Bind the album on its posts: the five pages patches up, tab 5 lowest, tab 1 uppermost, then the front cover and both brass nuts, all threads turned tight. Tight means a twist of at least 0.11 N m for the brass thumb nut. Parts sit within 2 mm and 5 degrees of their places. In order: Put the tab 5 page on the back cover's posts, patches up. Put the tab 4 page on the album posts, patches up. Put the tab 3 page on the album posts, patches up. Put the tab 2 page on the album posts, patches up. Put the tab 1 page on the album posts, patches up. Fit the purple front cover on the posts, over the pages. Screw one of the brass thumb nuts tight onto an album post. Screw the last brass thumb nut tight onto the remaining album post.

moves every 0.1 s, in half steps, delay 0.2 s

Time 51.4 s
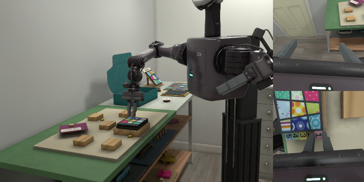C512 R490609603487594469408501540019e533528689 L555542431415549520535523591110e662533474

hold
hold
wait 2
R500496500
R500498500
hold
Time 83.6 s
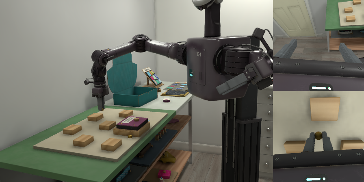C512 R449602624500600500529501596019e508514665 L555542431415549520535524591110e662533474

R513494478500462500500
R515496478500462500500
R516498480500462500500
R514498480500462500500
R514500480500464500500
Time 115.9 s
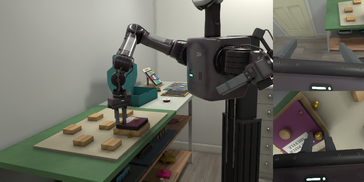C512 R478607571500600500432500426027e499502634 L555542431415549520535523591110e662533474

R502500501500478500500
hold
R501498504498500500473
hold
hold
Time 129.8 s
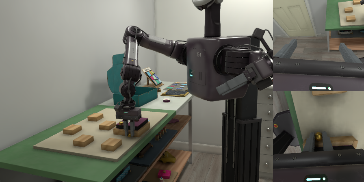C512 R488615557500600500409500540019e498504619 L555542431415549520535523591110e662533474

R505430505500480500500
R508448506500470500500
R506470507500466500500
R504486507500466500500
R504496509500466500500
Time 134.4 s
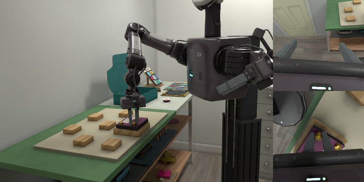C512 R494607564500600501400500496019e499502629 L555542431415549520535523591110e662534474

R498502500498612500500
R498502500498610500500e493518506
R499502502498610500500e495512505
R499502502498610500500
R499502502498610500500
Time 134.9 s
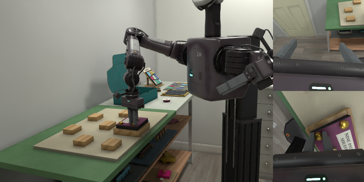C512 R493607564500600500446500584019e497507631 L555542431415549520535523591110e662533474

R499502502498612500500e495520505
R499502502498612500500
R499500504498610500500e499508504
R499500504498610500500e503490497
R501500504500612500500
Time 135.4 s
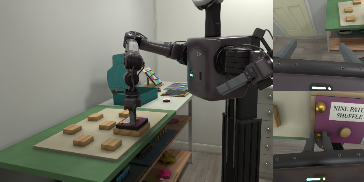C512 R493607564500600500546500589019e496511634 L555542431415549520535524591110e662533474

R501500504500610500500e498506500
R501500504498610500500e502494500
R501500504500610500500
R501500504500612500500e498508500
R502500501500612500500e501494496
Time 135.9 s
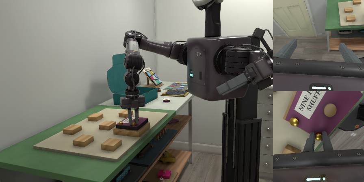C512 R493607565500600500600500505019e496511634 L555542431415549520535523591110e662533474

R502500501500610500500
R502500501500608500500e496512501
R502500501500602500510
R502500501500564500508
hold
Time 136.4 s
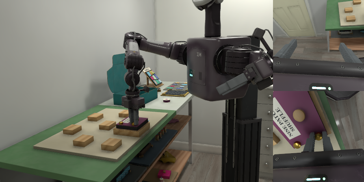C512 R494607565500600500556500417019e496513634 L555542431415549520535523591110e662533474

hold
R500500502498492500500
R500500502498454500500e503488495
R500498502500412500500
R500498502500394502500
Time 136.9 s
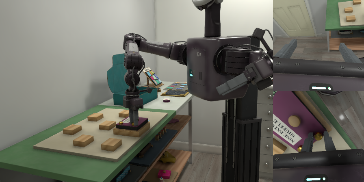C512 R494607565500600500560500420027e496513634 L555542431415549520535523591110e662533474

R500500502500392502500e505480486
R500498500500392500500
R500498502500392500500
R500500502500390500500e507476488
R500500502500390500500
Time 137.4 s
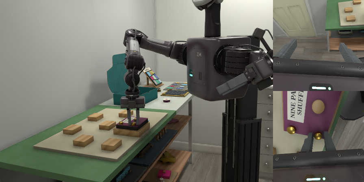C512 R494607564500600500599500510027e497508632 L555542431415549520535523591110e662533474

R500498502500392500500
R500498502500392500500e507476486
R500498502500392500500
R500498502499390502500
R503500503498390500500e511476487
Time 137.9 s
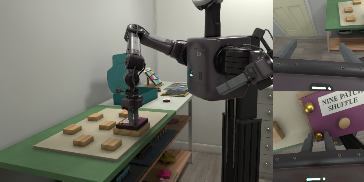C512 R493607564500600500541500591027e499501629 L555542431415549520535523591110e662533474

R503500503500392500500
R500498502500392500500
R500498502500392500500e502494493
R500498502500392500500
R502500501498390500500e498504500
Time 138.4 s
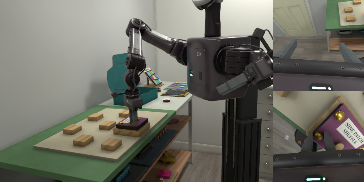C512 R493607564500600500442500581027e502496627 L555542431415549520535523591110e662533474

R502500501498390500500e499506502
R501500504500392500500e498506500
R500498502500392502500
R502498501500390500500e500500498
R502498501500390500500
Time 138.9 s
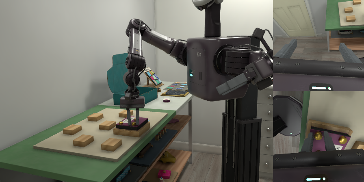C512 R493607564500600500400500491027e502495626 L555542431415549520535523591110e662533474

R500498502500392500500e496506501
R501498504500392500500
R501500504500398500500
R502500501500436500500
hold
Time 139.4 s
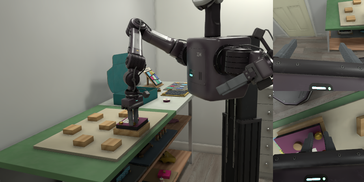C512 R493607564500600500456500410027e503494626 L555542431415549520535523591110e662533474

hold
R499498504500500500473
hold
hold
R502500501
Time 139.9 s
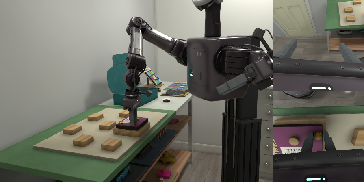C512 R493607564500600500465500406027e503494625 L555542431415549520535523591110e662533474

hold
hold
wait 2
R502500501498546500500
R502500501498594500500
R500500502498608500500
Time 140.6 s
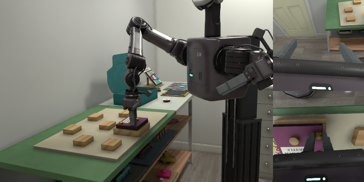C512 R493607564500600500460500408019e502495626 L555542431415549520535523591110e662533474

R500500502498608500500
R500500500500610500500e489522507
R500500500500610500500
R500500500498608500500
R500500500498608500500
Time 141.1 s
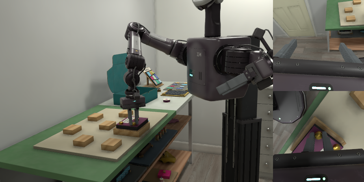C512 R494607564500600500401500487019e499502630 L555542431415549520535523591110e662533474

R500500500500610500500e493520504
R498500500500610500500
R498500500498610500500
R498500500499608502500
R498500500500608500500e495518503
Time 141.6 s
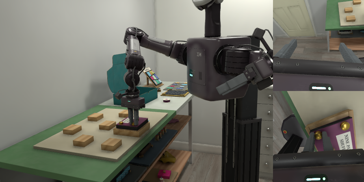C512 R494607564500600500439500579019e497508632 L555542431415549520535523591110e662533474

R498500500500610500500e496510501
R499500502500610502500e500498498
R499500502500610502500
R499500502500608500500e499504496
R499500502500608500500e501492496
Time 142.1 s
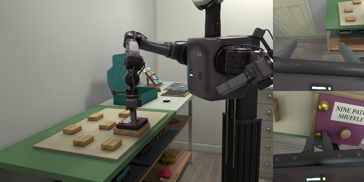C512 R494607564500600500537500593019e496512633 L555542431415549520535523591110e662533474

R499500502500608500500
R499500502500610500500e500498500
R501500504500610500500e502492493
R501500504500608500500
R501500504500608500500e501498494
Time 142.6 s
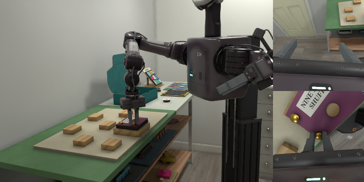C512 R493607564500600500599500514019e496511633 L555542431415549520535524591110e662533474

R501500504500610500500e501494494
R501500504500608500500
R503500503500600500510
R502500501500564500508e498508499
hold
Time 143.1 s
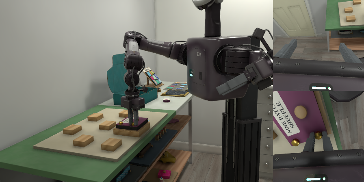C512 R493607564500600500563500423019e496513634 L555542431415549520535523591110e662533474

hold
R500498502500492500500
R500498502500454500500
R500498502500412500500
R503500503500394500500e504480493
